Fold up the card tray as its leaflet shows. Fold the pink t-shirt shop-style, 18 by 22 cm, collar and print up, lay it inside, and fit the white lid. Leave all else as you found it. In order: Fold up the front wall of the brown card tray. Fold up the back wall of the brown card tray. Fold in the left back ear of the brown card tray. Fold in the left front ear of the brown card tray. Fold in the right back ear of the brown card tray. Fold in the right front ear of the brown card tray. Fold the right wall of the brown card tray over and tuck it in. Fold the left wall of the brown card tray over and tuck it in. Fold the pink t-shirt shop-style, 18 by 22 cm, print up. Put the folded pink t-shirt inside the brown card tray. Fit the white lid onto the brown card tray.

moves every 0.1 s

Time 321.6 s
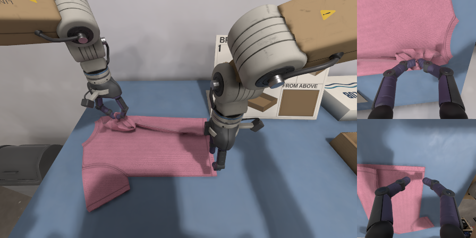C545 R524593306500600500501500400026t500478646i500521647e571498289 L448589344500600505401499514000t500510643i500493642e419507294 E500545

L503480521506497500500
L503482520507497500500
L502484520508497500500
L501486520508497500500
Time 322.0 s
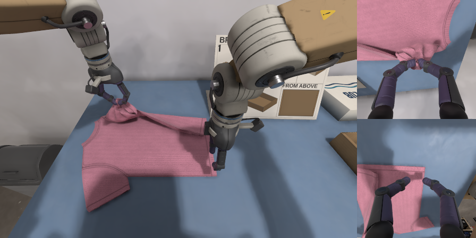C545 R524593306500600500501500400026t500478646i500521647e571498289 L448582354500599515400499509000t500510643i500493642e424505294 E500545

L501489519507498500500
L501496516506499500500
L501503514505499500500
L500506508
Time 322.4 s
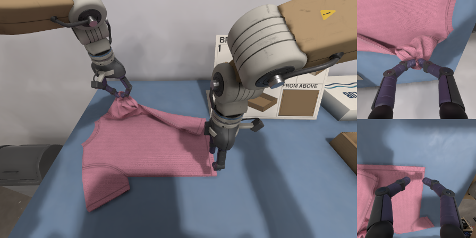C545 R524593306500600500501500400026t500478646i500521647e571498289 L449582361500598522400498507000t500510643i500493642e427507294 E500545

L500505500
L500504492499500500500
L499505485497500500500
L499509482495501500500
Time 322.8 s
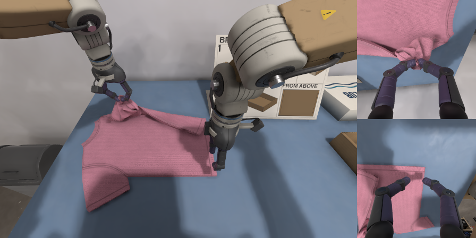C545 R524593306500600500501500400026t500478646i500521647e571498289 L448585358499598520400498507000t500510643i500493642e425507295 E500545

L499512480494501500500
L500514479493501500500
L500515479492501500500e501505502
L500516479492502500500
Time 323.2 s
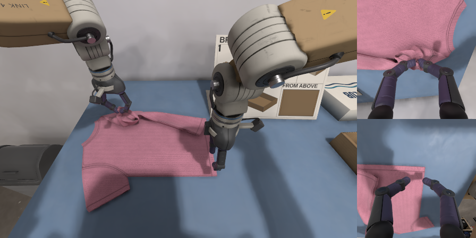C545 R524593306500600500501500400026t500478646i500521647e571498289 L448592349500600509400499510000t500510643i500493642e423509295 E500545

L500515479493502500500
L499515480493501500500
L499515481493501500500
L500514481494501500500
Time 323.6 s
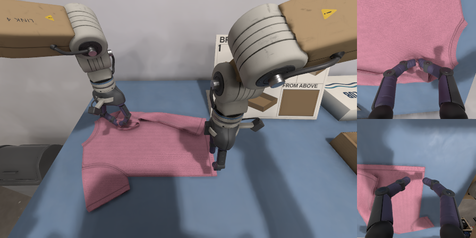C545 R524593306500600500501500400026t500478646i500521647e571498289 L448599341500600499401500512000t500510643i500493642e421511296 E500545

L500512483494501500500
L500510486495501500500
L500507489497501500500
L500504492498500500500
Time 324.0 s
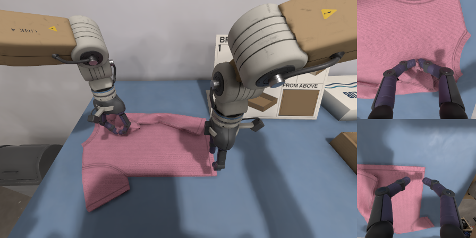C545 R524593306500600500501500400026t500478646i500521647e571498289 L448603336500600493401501513000t500510643i500493642e420514297 E500545

L500503494498500500500
L500501496
hold
hold
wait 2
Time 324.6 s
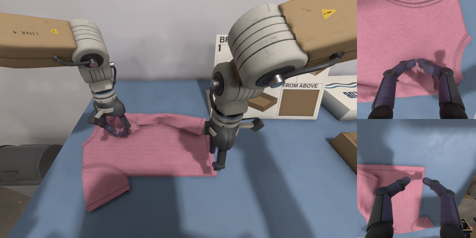C545 R524593306500600500501500400026t500478646i500521647e571498289 L448604335500600492401501513000t500510643i500493642e419515297 E500545

L500499497
L499499496
L498500494
L497500493
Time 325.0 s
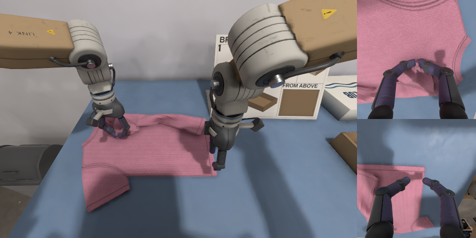C545 R524593306500600500501500400026t500478646i500521647e571498289 L447604333500600492401501513000t500510643i500493642e418514297 E500545

L497500492
L497501492
L497501494
L498500495
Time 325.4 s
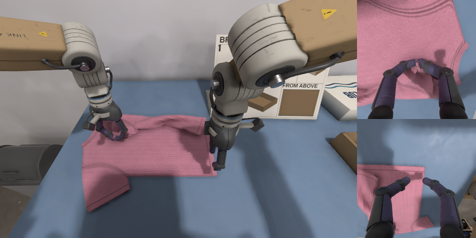C545 R524593306500600500501500400026t500478646i500521647e571498289 L446605331500600492401501513000t500510643i500493642e415514296 E500545

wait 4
Lt500478488i500530481
Lt500490496i500515494
L500499499500500499500t500504501i500495502
L500498499t500506503i500491504
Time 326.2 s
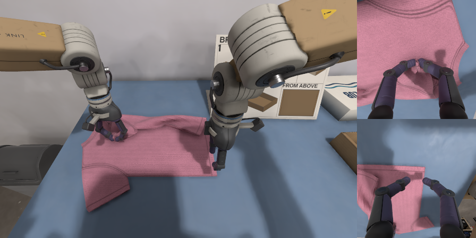C545 R524593306500600500501500400026t500478646i500521647e571498289 L446605331500600492401501513001t500511644i500493643e414515296 E500545

Lt500512503i500484504
Lt500507502i500491503
L500496498t500507500i500491500
L500492498499500500500t500501500i500499500
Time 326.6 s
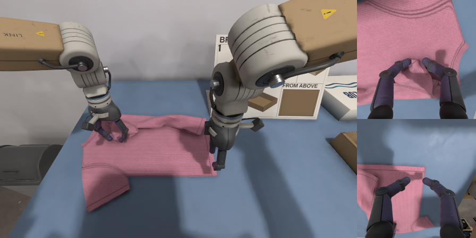C545 R524593306500600500501500400026t500478646i500521647e571498289 L446605331501600492401502513024t500521647i500480647e414514296 E500545

L499485497499501500500t500503500i500496500
L499478496500504500500
L499475493500507500500i500498500
L497477488499509501500
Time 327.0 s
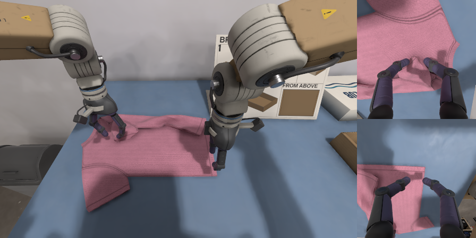C545 R524593306500600500501500400026t500478646i500521647e571498289 L445597329500600491402502519030t500524647i500477647e413509294 E500545

L496483481497511502500e500486493
L495488475496514502500e499487493
L495492472496516503500e498490494
L495493471496516503500t500499500i500501500e498491494
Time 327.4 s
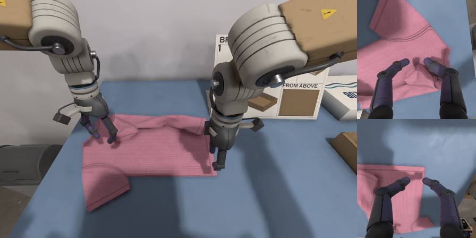C545 R524593306500600500501500400026t500478646i500521647e571498289 L443591320495599488407500538030t500524647i500477647e411503290 E500545

L495494471496516503500e498491494
L495494471495516503500e500490494
L495493471495516503500e501489493
L495494471495516503500t500499500i500501500e501490493
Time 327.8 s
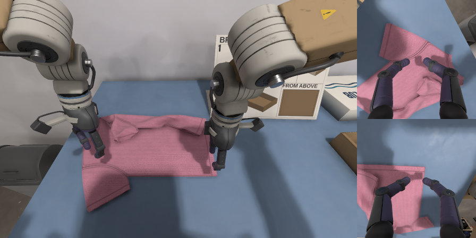C545 R524593306500600500501500400026t500478646i500521647e571498289 L440589308488598484419499559029t500523647i500477647e410499287 E500545

L496498472496516502500
L498502473497516502500
L501507473498516501500
L503510474499516501500
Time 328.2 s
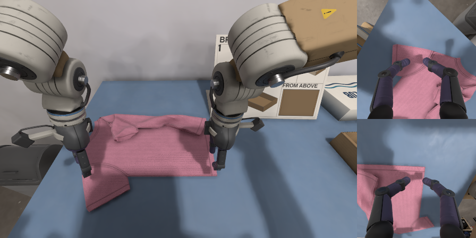C545 R524593306500600500501500400026t500478646i500521647e571498289 L439590296481597484436500577027t500522646i500478647e409497285 E500545

L502511477499514501500
L502508482499511500500
L502504488499507500500
hold
